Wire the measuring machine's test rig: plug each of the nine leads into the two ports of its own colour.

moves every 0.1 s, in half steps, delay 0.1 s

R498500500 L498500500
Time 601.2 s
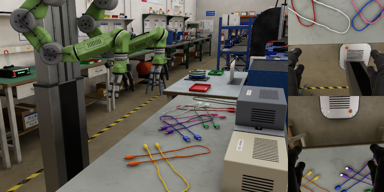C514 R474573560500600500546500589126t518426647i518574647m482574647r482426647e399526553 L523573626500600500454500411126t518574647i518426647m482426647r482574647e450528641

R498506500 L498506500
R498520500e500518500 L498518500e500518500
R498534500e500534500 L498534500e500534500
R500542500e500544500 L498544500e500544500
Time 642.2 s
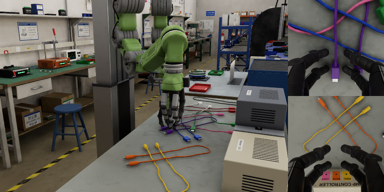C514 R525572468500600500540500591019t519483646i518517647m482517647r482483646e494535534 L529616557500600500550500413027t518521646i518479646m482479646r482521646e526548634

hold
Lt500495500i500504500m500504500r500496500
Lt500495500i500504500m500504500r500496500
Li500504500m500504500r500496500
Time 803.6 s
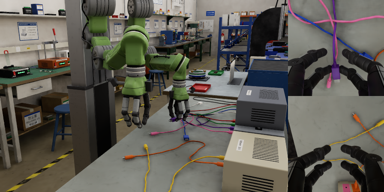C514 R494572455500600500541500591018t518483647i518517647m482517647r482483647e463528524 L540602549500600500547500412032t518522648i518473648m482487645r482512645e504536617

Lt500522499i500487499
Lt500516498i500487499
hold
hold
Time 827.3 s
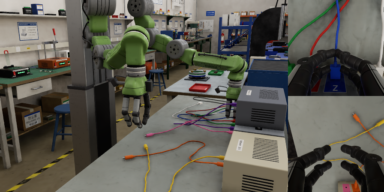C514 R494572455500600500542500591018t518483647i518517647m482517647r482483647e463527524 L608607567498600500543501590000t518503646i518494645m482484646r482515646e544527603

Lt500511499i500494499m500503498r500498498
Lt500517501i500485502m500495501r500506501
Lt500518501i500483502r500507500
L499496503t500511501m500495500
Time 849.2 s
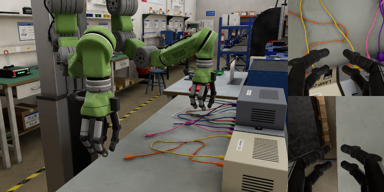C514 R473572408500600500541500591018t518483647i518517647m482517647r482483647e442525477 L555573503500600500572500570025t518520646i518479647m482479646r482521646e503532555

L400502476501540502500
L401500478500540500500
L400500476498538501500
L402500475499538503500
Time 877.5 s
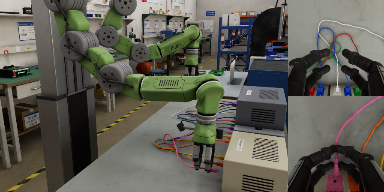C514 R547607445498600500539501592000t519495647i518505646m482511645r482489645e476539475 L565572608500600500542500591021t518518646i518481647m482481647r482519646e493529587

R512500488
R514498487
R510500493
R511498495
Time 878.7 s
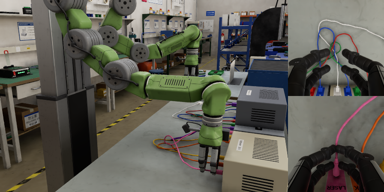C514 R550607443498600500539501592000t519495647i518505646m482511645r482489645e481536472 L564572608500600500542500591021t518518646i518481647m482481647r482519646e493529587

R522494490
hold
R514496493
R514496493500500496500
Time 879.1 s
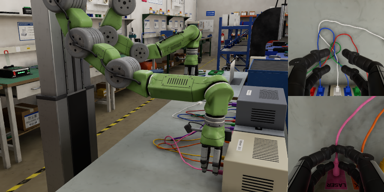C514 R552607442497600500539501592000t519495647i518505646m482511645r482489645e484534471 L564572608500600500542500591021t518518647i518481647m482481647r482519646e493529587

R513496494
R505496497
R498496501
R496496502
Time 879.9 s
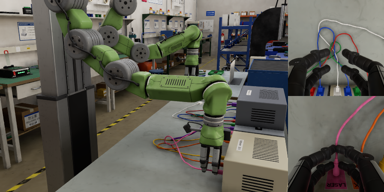C514 R552607442499600500538500592000t519495647i518505646m482511645r482489645e481536472 L565572608499600500542500591021t518518646i518481647m482481647r482519646e493529587

Rt500514491i500480488m500478489r500522489 L534506517500478500500
Rt500495498i500502498m500498499r500502499 L541506536500468500500m500497500
Rt500488500i500511501m500506501r500494501 L536504554500462500500e544498524
R500498500t500486500i500513501m500506501r500494501 L529502568502460499500
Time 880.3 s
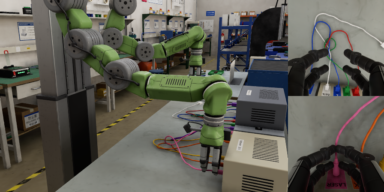C514 R552607442499600500538500592000t519493645i518506645m482512646r482487646e482536472 L571573613499600499526501597029t518522647i518478647m482478647r482522647e499528589

R498496501t500491501i500514502m500506501r500495501 L523500573502460499500
R494476501t500497501i500505501m500503501 L521496574501460497500
R488454503m500501500r500499500 L519498575501458497500
R490428502t500501500i500498500m500499500r500501500 L520498577502458499500
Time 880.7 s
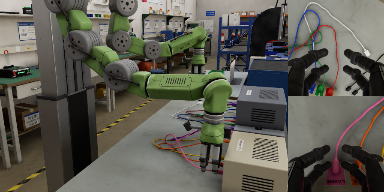C514 R552604442499600500538500592021t519482647i518519647m482518647r482482647e481536472 L577574628499600499497501600029t518522647i518477647m482478647r482523647e507526596

R492410502 L520498577502460499500
R494396501 L522500576502460499500
R490394498 L522500576502460499500
R465410486 L521498574502460499500
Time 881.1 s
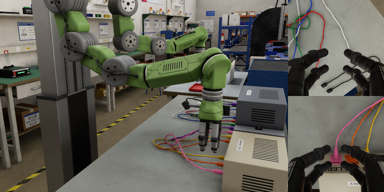C514 R550585443500600500538500592018t519483646i518517647m482517647r482483647e480533473 L582574644499600499468501595029t518522647i518477647m482478647r482523647e515522604

R435432471 L520502572503460496500
R408464459 L519526564503464496500
R397484453501502502500 L513554551502470499500
R394496452 L505580531502482499500
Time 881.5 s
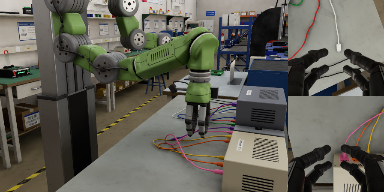C514 R537573437500600500539500592018t519483646i518517647m482517647r482483647e473530472 L586578658499600499444501583029t518522647i518477647m482478647r482523647e522518613

R394498452501502502500e437502503 L502594510
R394500452e441496506 L499590498
R393498451e444492508 L498568496e499530498
R393498451501502502500e451494508 L496538497
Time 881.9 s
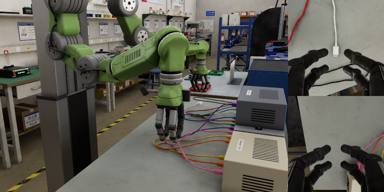C514 R516572427500600500540500592018t519483646i518517647m482517647r482483647e459532473 L587596661499600499440500580029t518522647i518477647m482478647r482523647e525521617

R392498453e453494509 Le498512496
R392498453e460498508
R394500452498502501500
R396498452
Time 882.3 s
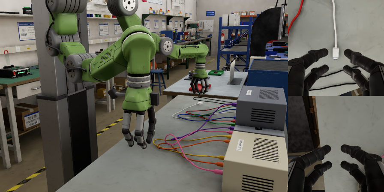C514 R494572418500600500540500591018t519483646i518517647m482517647r482483647e449531475 L587599661500600499440500580029t518522647i518477647m482478647r482523647e525524617

R399498454
R414498463
R437500474
R465500486
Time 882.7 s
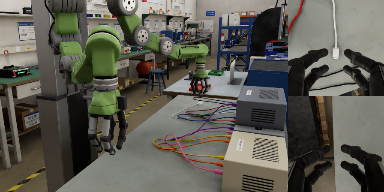C514 R476572409500600500541500591018t519483646i518517647m482517647r482483647e444532475 L587599661500600500440500580029t518522647i518477647m482478647r482523647e525524617

hold
hold
hold
R497500499 L490524493
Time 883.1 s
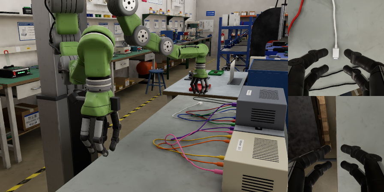C514 R473572408500600499541501591018t519483646i518517647m482517647r482483647e443532475 L587599661500600500440500580029t518522647i518477647m482478647r482523647e525524617

L483550488
L481566487
L485560492
L490552493
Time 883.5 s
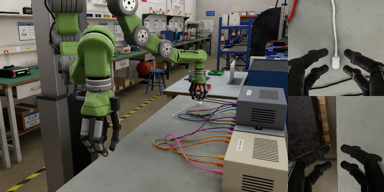C514 R473572408500600499541501591018t519483646i518517647m482517647r482483647e443532475 L584609659499600499440500580029t518522647i518477647m482478647r482523647e524527616

Re499484503 L496538497e502508499
L498520501
hold
L495504498
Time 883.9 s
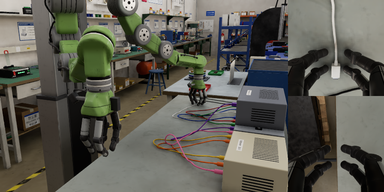C514 R473572408500600500541501591018t519483646i518517647m482517647r482483647e443530475 L584616658500600500440500580029t518522647i518477647m482478646r482522646e524529616

hold
Lt500497500i500503500m500502500r500498500
Lt500495500i500505500m500505500r500496500
hold
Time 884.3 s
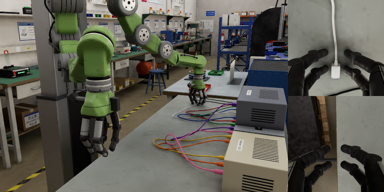C514 R473572408500600499541501591018t519483646i518517647m482517647r482483647e443530475 L584616658500600500440500580027t518521646i518478646m482478646r482522646e524529616

Lt500495500i500505500m500505500r500496500
Lt500495500i500505500m500505500r500496500
Lr500496500
Lt500495500i500505500m500504500r500496500
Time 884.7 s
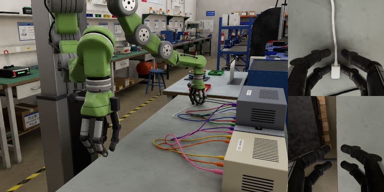C514 R473572408500600499541501591018t519483646i518517647m482517647r482483647e443530475 L584616658500600500440500580016t518515646i518484646m482484646r482517646e524529616

Lt500495500i500505500m500505500r500496500
Lt500495500m500499500r500501500
Lt500495500i500505500m500499500
Lt500495500i500505500m500499500
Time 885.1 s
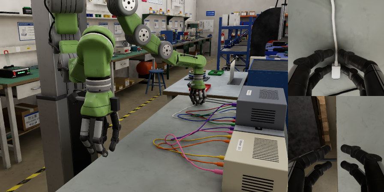C514 R473572408500600499541501591018t519483646i518517647m482517647r482483647e443530475 L584616658500600500440500580005t519509646i518488646m482485647r482516646e524529616

Lt500496500
Lt500495500i500505500
Lt500494500i500506500
hold
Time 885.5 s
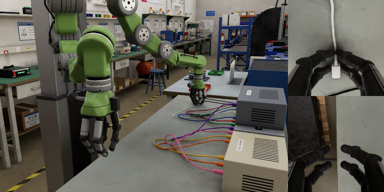C514 R473572408500600499541501591018t519483646i518517647m482517647r482483647e443530475 L584616658500600500440500580000t518507647i518491647m482484647r482517646e524529616

Lt500497499i500503499m500502500r500499500
Lt500485492i500521489m500519492r500481493
Lt500473483i500536476m500535481r500466482
Lt500466476i500545464m500543470r500457471
Li500544466m500542471r500459472
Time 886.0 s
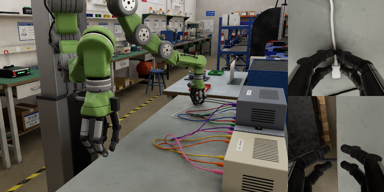C514 R473572408500600499541501591018t519483646i518517647m482517647r482483647e443530475 L584616658500600500440500580000t518505647i518492647m482486646r482515646e525529616

L497502499r500459473
L496488497
L497470499
L500450500
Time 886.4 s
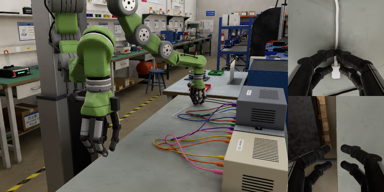C514 R473572408500600499541501591018t519483646i518517647m482517647r482483647e443530475 L584615658499600500440500580000t518504647i518493646m482487646r482514645e524529616

L497442499
L497448499
L496460500
L497478499
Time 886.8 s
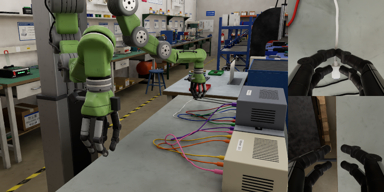C514 R473572408500600499541501591018t519483646i518517647m482517647r482483647e443530476 L584605658500600500440500580000t518504647i518493646m482487646r482514645e522529614

hold
hold
hold
hold
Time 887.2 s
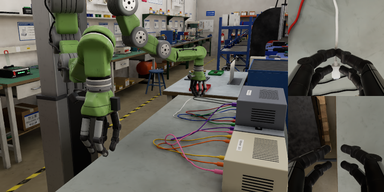C514 R473572408500600499541501591018t519483646i518517647m482517647r482483647e443530475 L584603658500600500440500580000t518504647i518493646m482487646r482514645e522528614

L497470499
L497440499
L498410501
L498398496500502500500
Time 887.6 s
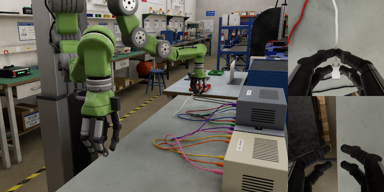C514 R473571408500600499541501591018t519483646i518517647m482517647r482483647e443530475 L584597658500600500440500580000t518504647i518493646m482487646r482514645e521527614

L498396481500506500500
L498408459498514501500t500470479
L500442429498524501500
L502476404498532501500
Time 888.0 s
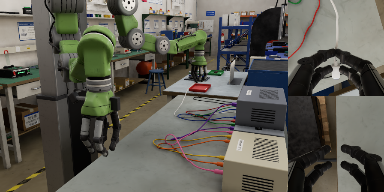C514 R473572408500600499541501591018t519483646i518517647m482517647r482483647e443530475 L584577654501600500444500583000t518503646i518494646m482487646r482514645e520522611

L500496387498534501500
L502498386498536501500
L502498386496536502500
L502500386496538502500
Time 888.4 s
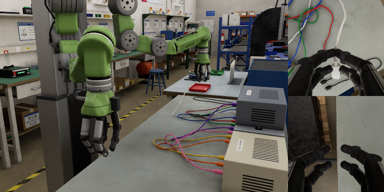C514 R473572408500600499541501591018t519483646i518517647m482517647r482483647e443530475 L585574633501600500464500593000t518503646i518494646m482487646r482514645e516524601

L502500386496538502500
L500500387498536501500
L502500386498536501500
L502500386498536501500
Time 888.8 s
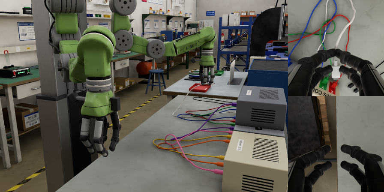C514 R473572408500600499541501591018t519483646i518517647m482517647r482483647e443530476 L586574610500600499489501599000t518503646i518494646m482487646r482514645e513525591

L503498388496536502500
L501498389496536500500
L502498391497536499500
L501500389498536501500
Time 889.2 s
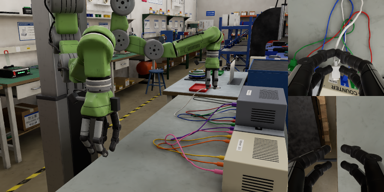C514 R473572408500600499541501591018t519483646i518517647m482517647r482483647e443530476 L587574587499600498515502599000t518503646i518494646m482487646r482514645e512526584

L504500390498536501500
L508502395498534501500
L523514417497524499500
L537526443497512499500
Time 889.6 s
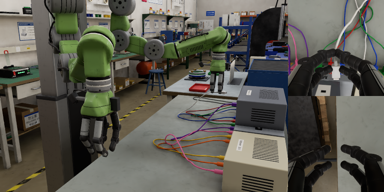C514 R473572408500600499541501591018t519483646i518517647m482517647r482483647e443530476 L588574564498600498540502592000t518503646i518494646m482487646r482514645e514525576

L543524464497506499500
L539516480
L523506493
L506502499
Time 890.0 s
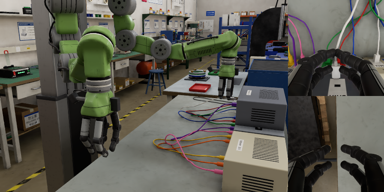C514 R473572408500600499541501591018t519483646i518517647m482517647r482483647e443530476 L596579555498600498546503589000t518503646i518494646m482487646r482514645e522524572

L499498503
hold
hold
hold
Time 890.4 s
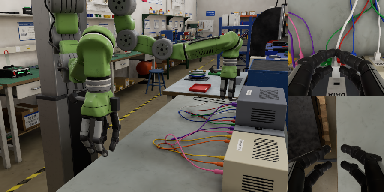C514 R473572408500600499541501591018t519483646i518517647m482517647r482483647e443530476 L597579555498600497545503589000t518503646i518494646m482487646r482514645e523524572

hold
L500500504
hold
hold
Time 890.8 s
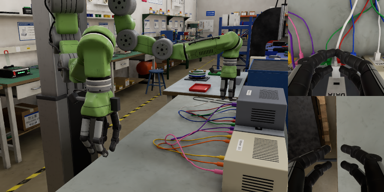C514 R473572408500600499541501591018t519483646i518517647m482517647r482483647e443530476 L598580555498600497545503589000t518503646i518494646m482487646r482514645e523524572

hold
hold
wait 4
L500498500
L505498496
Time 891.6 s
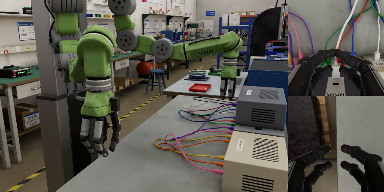C514 R473572408500600499541501591018t519483646i518517647m482517647r482483647e443530476 L598580555498600497545503589000t518503646i518494646m482487646r482514645e523524572

L512496492
L514496491
L513498494
L511500495
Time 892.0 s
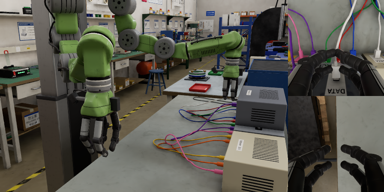C514 R473572408500600499541501591018t519483646i518517647m482517647r482483647e443530476 L600579554498600498545503589000t518503646i518494646m482487646r482514645e526523571

L511498495
L509498496
hold
hold
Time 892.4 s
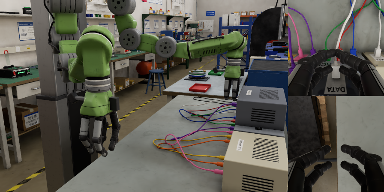C514 R473572408500600499541501591018t519483646i518517647m482517647r482483647e443530476 L601579553498600498546503589000t518503646i518494646m482487646r482514645e528522571

L509496496
L511496495
L515496491
L519496489
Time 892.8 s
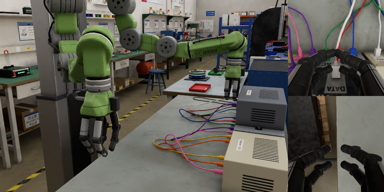C514 R473572408500600499541501591018t519483646i518517647m482517647r482483647e443530475 L602579553498600498546503589000t518503646i518494646m482487646r482514645e528522571

L516496492
hold
hold
L511496495
L504496498
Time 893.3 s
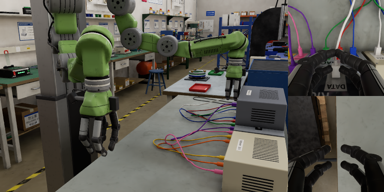C514 R473571408500600499541501591018t519483646i518517647m482517647r482483647e443530475 L603579553497600498546503589000t518503646i518494646m482487646r482514645e530521570

L496496502
L496496502
hold
hold
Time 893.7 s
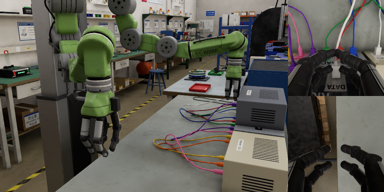C514 R474572408500600499541501591018t519483646i518517647m482517647r482483647e443530475 L603579553498600498546503589000t518503646i518494646m482487646r482514645e528521570

hold
Li500541468m500541472r500460474
L499498498t500480486i500531479m500532481r500469482
Lt500500496i500508494m500512494r500488495
Lt500514500i500489500m500496500r500504501
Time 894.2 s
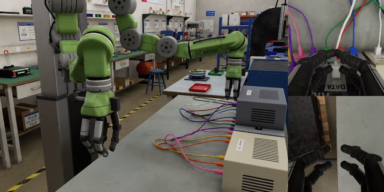C514 R473572408500600499541501591018t519483646i518517647m482517647r482483647e443530476 L602579553498600498545503589000t518503646i518494646m482487646r482514645e528522571

Lt500516501i500485501m500494501r500505501
L498496501t500514502i500483502m500493501r500505501
L495482503t500506501i500492501m500495501r500504501
L488466508t500501500m500498500r500502500
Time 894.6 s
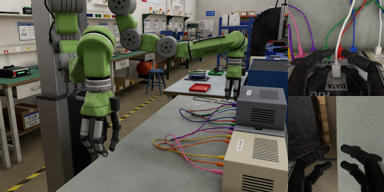C514 R473572408500600499541501591018t519483646i518517647m482517647r482483647e443530476 L603579552498600497545503589020t518519647i518483646m482482646r482518646e528521571

L471462514r500501500
L453468522m500501500r500499500
L435482530e450520517
Re501504497 L426492535e439524520
